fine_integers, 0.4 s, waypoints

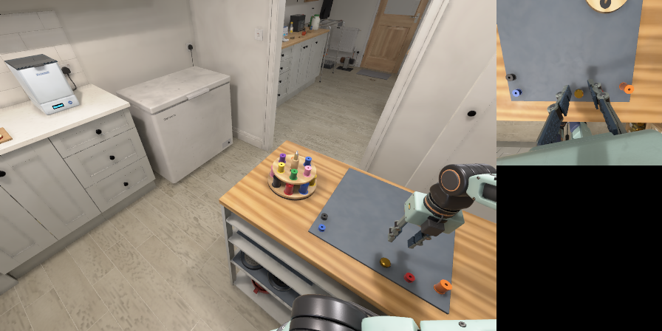R 229 -415 996, 11 -9 -99, -61 -80 1, 41. Base. Camera 2 114 1582, 73 -18 -65, -24 -97 0
22926,-41536,99578,29231,-9855,1992,4129,0,0,0

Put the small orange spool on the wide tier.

10585,-48718,96492,29110,-9879,2410,4129,0,-1,2
